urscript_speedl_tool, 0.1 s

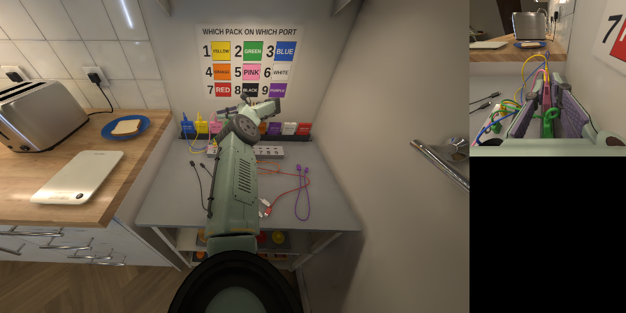R -68 388 678, -97 22 6, 6 0 100, 13. Base. Head 1 45. Camera 529, 0 70 71, 100 0 0

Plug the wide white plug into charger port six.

speedl(in_tool([0.088, 0.000, -0.039, -0.23, 0.01, 0.05]), a=5)
rq_move(227)
set_base([0.000, 0.000, 0.00])
set_head([0.00, 0.00])
